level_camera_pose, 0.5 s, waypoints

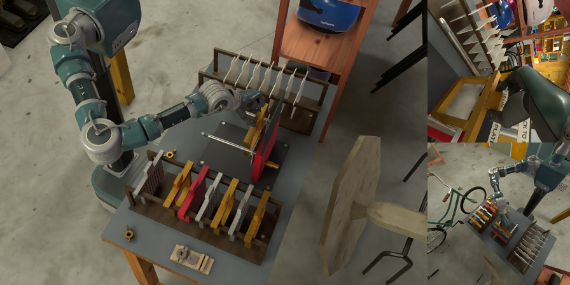R 139 1009 798, 53 82 -21, 39 -2 92, 21, tips 16 21 124, 16 70 125, 6 45 63, -10 42 56, -22 41 51. Base. Camera 2048, 0 82 57, 100 0 0
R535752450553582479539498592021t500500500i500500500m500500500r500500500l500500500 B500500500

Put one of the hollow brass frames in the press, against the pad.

R539763447553582479540497592007t499523494i502477493 B500499500
